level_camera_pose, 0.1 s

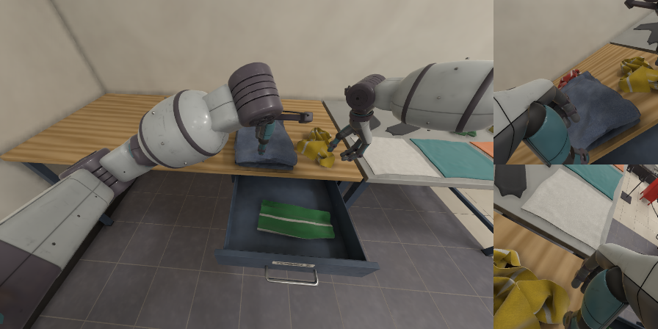R 382 446 522, -39 92 7, 91 39 -15, 45, tips 21 25 153, 30 90 155, 6 91 154. L 51 326 432, 1 99 14, -10 14 -99, 50, tips 21 -22 153, 30 -93 155, 6 -93 155. Base. Head 5 45. Camera 1328, 0 71 71, 100 0 0
R595611380461592507591539485045t500500500i500500500m500500500 L513581358501599514490514401050t500500500i500500500m500500500 B500500500 E500500

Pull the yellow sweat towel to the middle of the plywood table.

R595613382459591510588542479045 L513582358501599514490514401050t500499500m500501500
